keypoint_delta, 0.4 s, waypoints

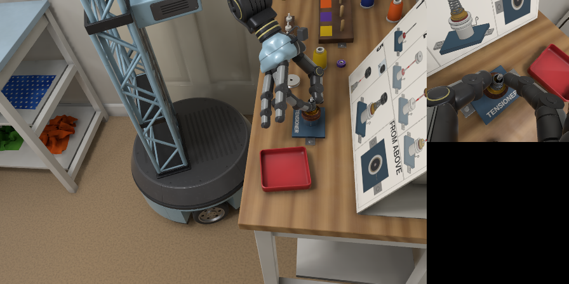R 117 687 669, 42 64 -64, -76 -13 -63, 15, tips 0 -21 176, 30 119 162, 0 17 178, -30 121 160. Camera 767, -13 76 63, 99 17 0

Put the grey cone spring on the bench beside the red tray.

R500460497489498491511502510t500507498i500487508m500489496r500487509
